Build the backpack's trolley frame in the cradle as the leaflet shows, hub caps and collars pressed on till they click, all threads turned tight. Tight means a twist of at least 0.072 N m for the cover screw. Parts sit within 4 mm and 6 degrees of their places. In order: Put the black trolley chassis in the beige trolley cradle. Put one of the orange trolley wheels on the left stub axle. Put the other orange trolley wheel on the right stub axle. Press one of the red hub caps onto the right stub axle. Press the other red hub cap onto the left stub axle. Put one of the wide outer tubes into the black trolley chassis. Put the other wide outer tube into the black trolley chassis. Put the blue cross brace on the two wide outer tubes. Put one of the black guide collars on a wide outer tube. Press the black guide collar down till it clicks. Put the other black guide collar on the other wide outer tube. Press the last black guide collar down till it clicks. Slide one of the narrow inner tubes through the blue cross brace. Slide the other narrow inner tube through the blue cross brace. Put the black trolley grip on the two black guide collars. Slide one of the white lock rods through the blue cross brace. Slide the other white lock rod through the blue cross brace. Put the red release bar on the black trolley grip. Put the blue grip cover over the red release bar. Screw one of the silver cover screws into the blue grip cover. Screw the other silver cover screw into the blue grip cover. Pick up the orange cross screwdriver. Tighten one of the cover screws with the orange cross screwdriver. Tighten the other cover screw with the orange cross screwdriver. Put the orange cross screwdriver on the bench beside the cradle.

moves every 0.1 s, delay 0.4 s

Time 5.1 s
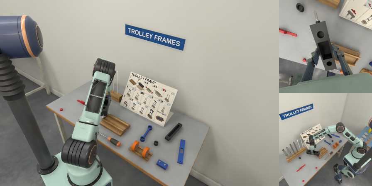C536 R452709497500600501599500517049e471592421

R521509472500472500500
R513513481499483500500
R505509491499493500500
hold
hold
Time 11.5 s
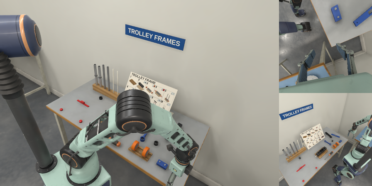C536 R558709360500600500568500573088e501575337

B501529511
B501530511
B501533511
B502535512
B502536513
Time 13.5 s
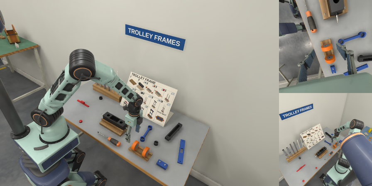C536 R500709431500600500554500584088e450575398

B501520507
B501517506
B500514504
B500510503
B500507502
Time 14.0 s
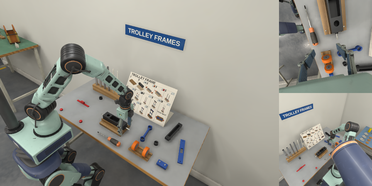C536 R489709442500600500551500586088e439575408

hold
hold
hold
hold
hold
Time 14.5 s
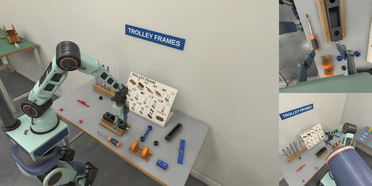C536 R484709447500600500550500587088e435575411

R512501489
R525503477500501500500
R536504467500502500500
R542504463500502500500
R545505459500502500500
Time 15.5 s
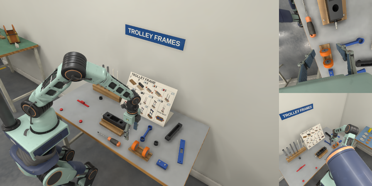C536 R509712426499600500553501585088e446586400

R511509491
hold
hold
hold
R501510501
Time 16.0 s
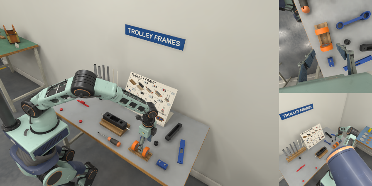C536 R525716413499600501555500583088e454598394

R502520501
R501525501
R501523500
R500519500
R500514500
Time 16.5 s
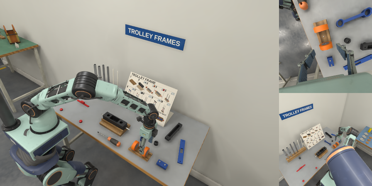C536 R526720413500600500555500583088e455601395

R500508500
R500504500
hold
hold
R500500500499500500463
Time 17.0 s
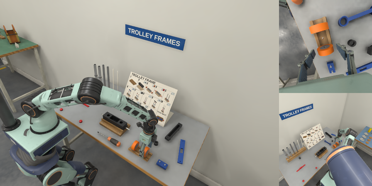C536 R526730413500600500555500584088e458606395

hold
hold
hold
hold
hold
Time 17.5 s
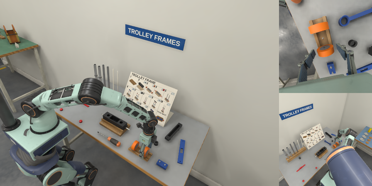C536 R526730413500600499555501583075e458606396

hold
hold
R499485502
R498469505
R494460516
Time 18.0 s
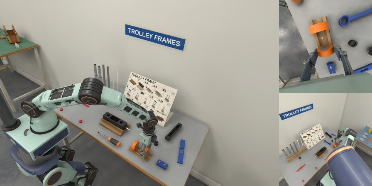C536 R526730413500600499555501583062e458606396

R489461530
R482470542500500500500
R476483548e489479518
R473503549
R473520546
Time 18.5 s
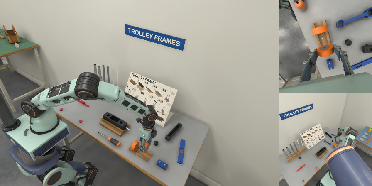C536 R524717418501600500555500583062e453595399

R478533539
R481540534
R484532527
R484520520
R490507510
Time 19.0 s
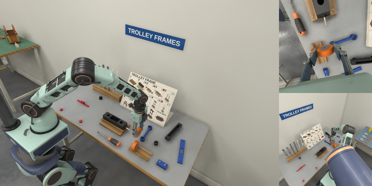C536 R508719444501600499555500583062e451590411

R497502503
hold
hold
R498499502
R495499504
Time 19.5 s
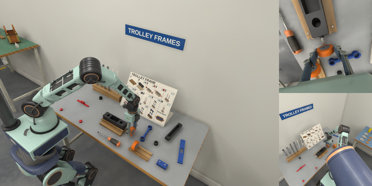C536 R502729453501600499555500583062e454593417

R493500505
R491500506
R491499507
R490500508
R490500507
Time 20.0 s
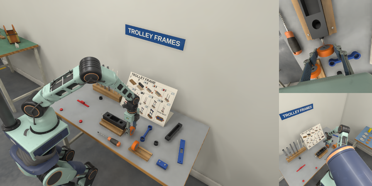C536 R500729454500600500555500583062e454593418

R490500507
hold
hold
R500500500
hold
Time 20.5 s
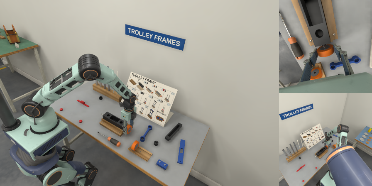C536 R495729457501600500555500583062e452591421

R500500500500500500518
hold
hold
hold
hold
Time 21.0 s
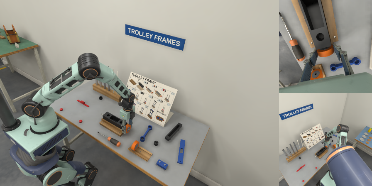C536 R494729458500600500555500583064e452590421

hold
hold
R500485500
R501471498500500500508
R505465487
R510470473
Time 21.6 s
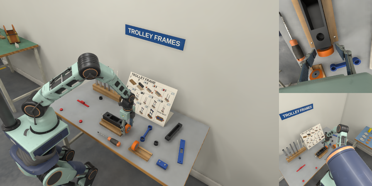C536 R494728458500600500555500583080e452591421

R516481459
R519493450
R521499447
R520500449
R515504461500500500500
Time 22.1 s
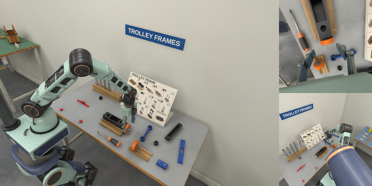C536 R500713445501600500555500583088e445583412

R509510475
R505508489
R502503497
hold
hold
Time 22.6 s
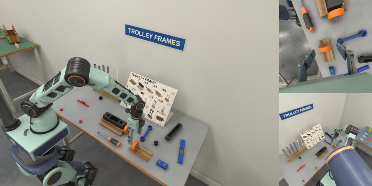C536 R509715425500600500555500583088e447587400

R500510500
R500520500
R500524500
R500523500
R500518500
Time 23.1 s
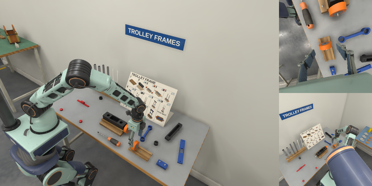C536 R509719424500600500555500584088e448589400

R500514500
R500508500
R500504500
hold
hold
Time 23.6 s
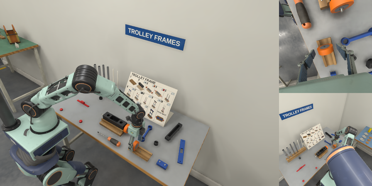C536 R509729424500600500555500584088e453595400

R500500500500500500463
hold
hold
hold
hold
hold
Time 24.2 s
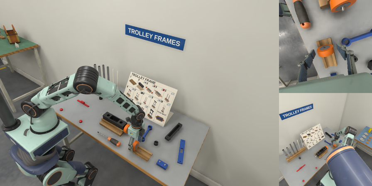C536 R509730424500600500555500583082e453595400

hold
hold
hold
hold
R497484502
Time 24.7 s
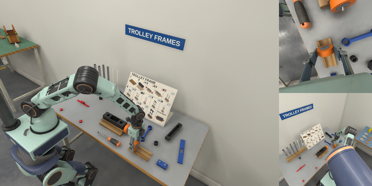C536 R509730424500600500555500583062e453595400

R490470505
R472471514
R454482523
R446487530
R445489532
R446490535
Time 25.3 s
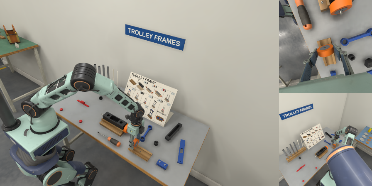C536 R503721427501600500555499583062e447587401

R449491538
R451491542
R454491544
R456491547
R457492550
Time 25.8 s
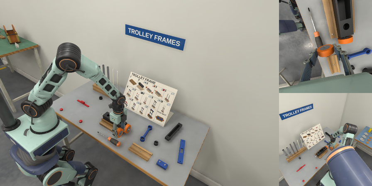C536 R473714444501600500555500583062e432572414

R460494551
R462497551
R464503553e501505528
R469512552
R483528546
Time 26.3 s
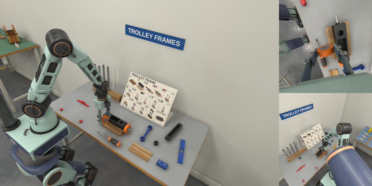C536 R448710469501600499555500583062e421566429

R497542536
R509539520
R515527506
R512513499
R505504499
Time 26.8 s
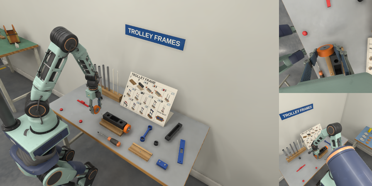C536 R434721493500600499555501584062e426575450

hold
hold
R502500498
R505500496
R508500494
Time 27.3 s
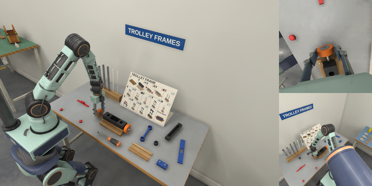C536 R438728495500600500555500583062e431581454

R509500493
R510499493
R510499493
R510500493
R509500493
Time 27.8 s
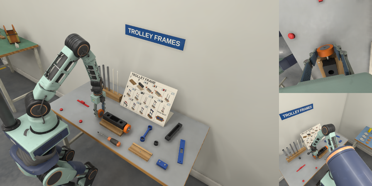C536 R441729493500600500555500584062e432581452

R505500496
R502500499
hold
hold
R500500500500500500518
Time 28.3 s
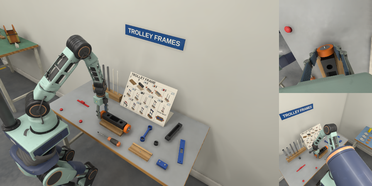C536 R446728490500600500555500584062e435581449

hold
hold
hold
hold
hold
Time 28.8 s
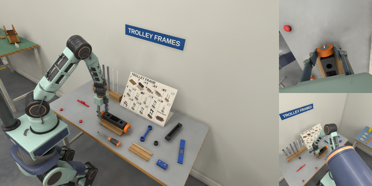C536 R446728490500600500555500583075e435581449

R500483500
R496466501500500501466
R479466505500495503500
R459477510499490507500
R446490515499486510500
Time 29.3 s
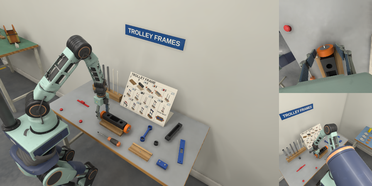C536 R446726490500600500555500583080e434579447

R438500517500484512500
R436505517500483513500
R435506517501483514500
R436506518502483514500
R436507518503483514500
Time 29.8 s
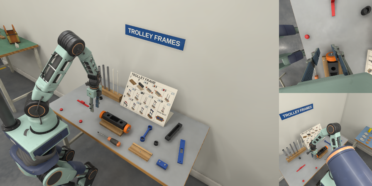C536 R420716496485599497535508593046e430575444

R436507518504484514500
R436506518505485514500
R437506518506485514500
R439506517506486513500
R451510513505489511500
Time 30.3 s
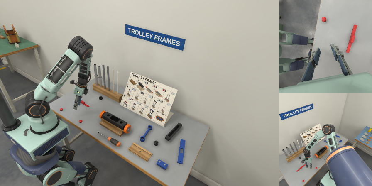C536 R385719504463593492501509600046e437586456

R468513509504493507500
R484509505
hold
hold
hold
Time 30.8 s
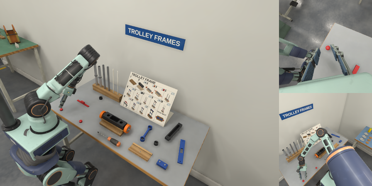C536 R360723509449585489480501598046e440602470

hold
hold
R500508499500500501500
R499516499
R499519500
R500518500
